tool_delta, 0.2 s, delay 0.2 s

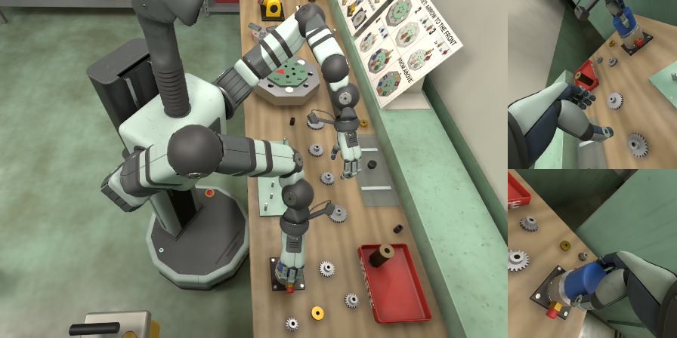R 123 741 220, 0 100 0, -6 0 -100, 56, tips 14 4 104, 19 72 105, 4 72 106, -11 66 102. L 269 696 485, -1 100 0, -32 0 95, 56, tips 12 -5 104, 17 -73 105, 3 -74 105, -10 -74 102. Base. Camera 845, 3 83 56, 100 -4 0

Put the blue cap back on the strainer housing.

R500500500500500484515t499492500i499511500m500509500r500514500 L501500499500500500501t500500500i500500500m500500500r500500500 B500500500
